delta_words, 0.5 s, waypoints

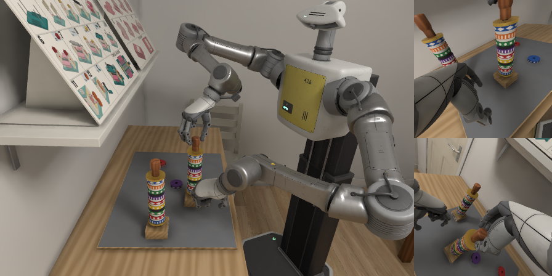R -19 430 877, 0 100 1, -88 1 -48, 35, tips 14 25 134, 26 76 135, 6 76 135, -11 44 71. L 38 604 751, 12 94 32, 97 -4 -24, 38, tips 13 -13 128, 16 -89 130, 7 -47 80, -11 -44 71. Base. Camera 1569, 2 44 90, 100 -5 0

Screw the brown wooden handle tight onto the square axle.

R down 1 away 2 ccw 59 tipright 1 open 1t500500500i500500500m501500500r500500500 L away 1 tipaway 0 open 1t500501501m500500500r500500500 B500500500
